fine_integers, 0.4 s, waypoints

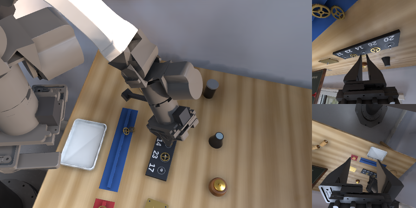R 324 -65 223, 3 1 -100, -6 100 1, 75. L 604 42 29, 44 -37 -82, 63 78 -2, 13. Camera 510 -250 633, 9 55 -83, 100 -3 9
32406,-6537,22322,-882,31130,190,7500,60432,4245,2882,8434,24076,-2881,1304

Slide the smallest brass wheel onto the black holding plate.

32413,-6534,22321,-885,31131,190,7500,60573,4184,2929,8420,24010,-2883,1129
